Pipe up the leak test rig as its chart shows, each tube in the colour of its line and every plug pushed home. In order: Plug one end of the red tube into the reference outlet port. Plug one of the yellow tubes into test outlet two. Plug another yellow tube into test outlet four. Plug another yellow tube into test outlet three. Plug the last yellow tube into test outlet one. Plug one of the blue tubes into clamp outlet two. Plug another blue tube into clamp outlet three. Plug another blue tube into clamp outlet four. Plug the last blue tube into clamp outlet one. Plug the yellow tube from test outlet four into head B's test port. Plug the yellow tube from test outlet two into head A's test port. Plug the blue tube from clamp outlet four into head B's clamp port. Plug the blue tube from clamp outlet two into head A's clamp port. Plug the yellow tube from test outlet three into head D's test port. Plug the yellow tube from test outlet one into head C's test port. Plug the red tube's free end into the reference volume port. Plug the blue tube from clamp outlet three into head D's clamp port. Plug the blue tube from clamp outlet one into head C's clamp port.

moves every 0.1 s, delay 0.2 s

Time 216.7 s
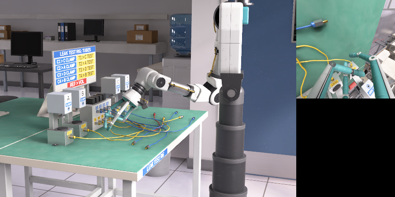C511 R455624724442575469434434463049t500553654i517510699m482510699e577593783

R530498505500474500500
R530499505500474500500
R531499506499474500500
R532500506499474500500
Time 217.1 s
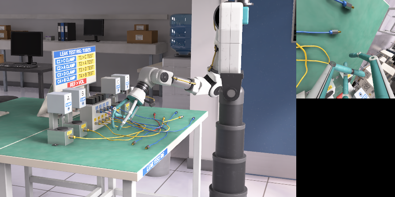C511 R465624725453575453448434446049t500553654i517510699m482510699e579585800

R532505505499474500500
R531511504500476500500
R522518503500482499500
R514522501500488499500
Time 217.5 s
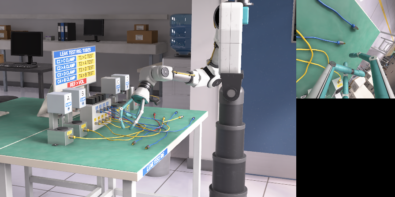C511 R477624726469575441466433434049t500553654i517510699m482510699e580576813

R506517500
R503510499
R501503499
hold
